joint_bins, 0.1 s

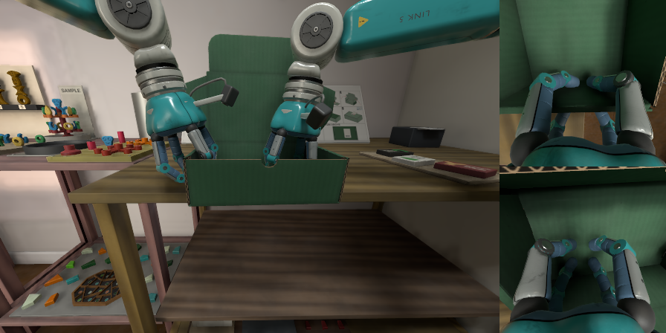R joints 92 40 -79 94 -81 76 -155, 463 -63 19, -1 16 -99, 69 71 11, 27, tips 0 -20 123, 20 0 123, 0 20 124, -20 0 123. L joints 106 50 -98 108 -71 56 -60, 431 87 28, 2 -25 -97, -68 -72 17, 15, tips 0 16 118, 15 0 118, 0 -12 116, -11 0 116. Torso joints 389. Base. Head 0 17. Camera 171 0 125, 96 0 -30, 0 -100 0

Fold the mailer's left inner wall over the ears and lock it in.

128 128 128 128 128 128 128 62 128 128 128 128 128 128 128 128 128 128 128 128 132 120 126 123 129 138 132 0 128 128 128 128 128 128 128 128 128 128 128 128 128 128 128 128 128 128
